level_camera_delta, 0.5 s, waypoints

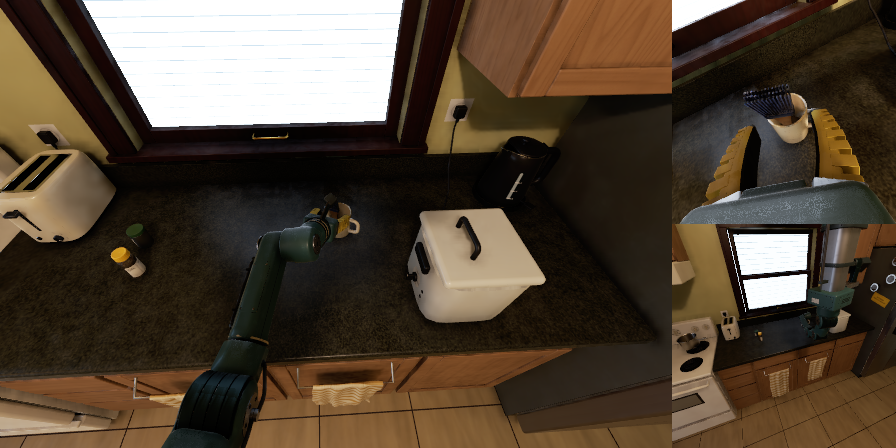R -12 569 524, 25 52 82, 96 0 -29, 65. Base. Camera 702, 0 75 66, 100 0 0

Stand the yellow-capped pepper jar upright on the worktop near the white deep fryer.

R418463415491487499499 B500500500
